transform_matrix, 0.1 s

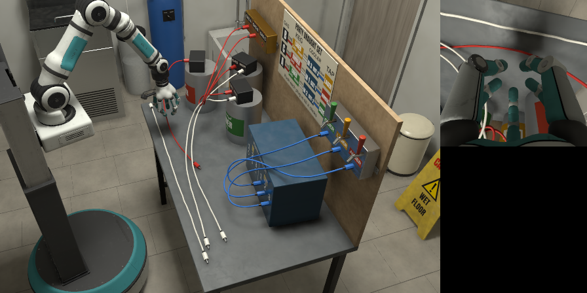R 552 28 135, 8 -7 -99, 85 53 3, 42, tips 0 -29 147, 27 -9 147, 17 23 147, -17 23 147, -28 -9 147. Base. Camera -143 -1522 1452, 39 62 -68, 85 -53 0
matrix: -0.528 0.846 0.077 0.552 0.844 0.533 -0.066 0.028 -0.097 0.030 -0.995 0.135; gripper: 0.042; thumb: 0.000 -0.029 0.147; index: 0.027 -0.009 0.147; middle: 0.017 0.023 0.147; ring: -0.017 0.023 0.147; little: -0.028 -0.009 0.147
base: 0.000 0.000 0.000

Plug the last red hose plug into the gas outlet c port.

matrix: -0.749 0.663 0.004 0.546 0.653 0.740 -0.161 0.013 -0.110 -0.118 -0.987 0.114; index: 0.026 -0.009 0.146; middle: 0.017 0.023 0.146; ring: -0.017 0.024 0.147; little: -0.027 -0.009 0.146
